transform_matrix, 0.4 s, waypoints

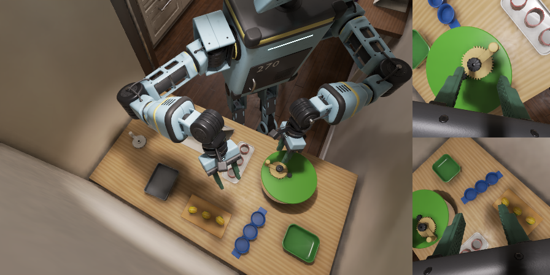R 466 -370 348, 55 9 -83, 16 -99 0, 50. L 417 -128 221, 25 -24 -94, -93 20 -30, 50. Base. Camera 617 -450 1047, -41 8 -91, 34 94 -7
right matrix: 0.821 0.162 0.548 0.466 0.132 -0.987 0.094 -0.370 0.556 -0.005 -0.831 0.348; gripper: 0.050
left matrix: -0.258 -0.933 0.250 0.417 -0.951 0.199 -0.239 -0.128 0.173 -0.299 -0.938 0.221; gripper: 0.050
base: 0.000 0.000 0.000

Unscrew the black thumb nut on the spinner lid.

right matrix: 0.822 0.162 0.547 0.466 0.131 -0.987 0.094 -0.370 0.555 -0.006 -0.832 0.348
left matrix: -0.240 -0.962 0.127 0.434 -0.967 0.225 -0.123 -0.134 0.089 -0.152 -0.984 0.205; gripper: 0.042
